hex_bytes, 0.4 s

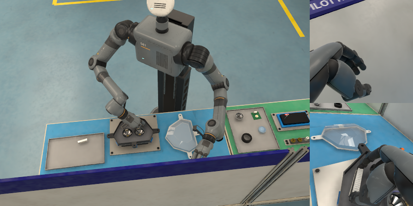R -122 1373 802, 20 93 30, 77 4 -64, 33, tips 17 12 123, 26 78 125, 6 45 63, -14 43 57. L 160 1214 470, -35 62 -70, 28 78 55, 31, tips 17 -23 123, 26 -71 125, 6 -70 124, -13 -40 67. Base. Camera 2322, -2 82 57, 100 2 0

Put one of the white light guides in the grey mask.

7E5804838800800800A397E46E9825819924834800800800800800800800800800800800800ACA800800800800800800800800800800800800800800800
